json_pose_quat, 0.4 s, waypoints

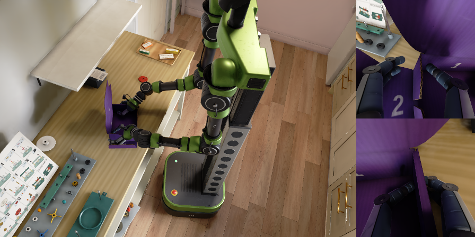R 566 -117 882, 76 6 -65, 3 -100 -6, 5, tips 0 -9 142, 12 14 146, -12 14 145. L 559 116 950, 85 -2 -53, -2 -100 0, 47, tips 0 30 145, 12 -30 146, -12 -38 145. Base. Camera 286 1043 2434, -5 -59 -80, -99 -4 9
{"right": {"position": [0.566, -0.117, 0.882], "rotation": [0.033, -0.908, -0.001, -0.417], "gripper": 0.005, "thumb": [0.000, -0.009, 0.142], "index": [0.012, 0.014, 0.146], "middle": [-0.012, 0.014, 0.145]}, "left": {"position": [0.559, 0.116, 0.950], "rotation": [0.005, 0.874, -0.007, 0.486], "gripper": 0.047, "thumb": [0.000, 0.030, 0.145], "index": [0.012, -0.030, 0.146], "middle": [-0.012, -0.038, 0.145]}, "base": [0.000, 0.000, 0.000]}

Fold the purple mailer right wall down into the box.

{"right": {"position": [0.565, -0.114, 0.872], "rotation": [0.044, -0.903, -0.006, -0.426], "gripper": 0.000, "thumb": [0.000, -0.006, 0.142], "index": [0.012, 0.005, 0.143], "middle": [-0.012, 0.007, 0.143]}, "left": {"position": [0.560, 0.117, 0.961], "gripper": 0.044, "middle": [-0.012, -0.031, 0.146]}}
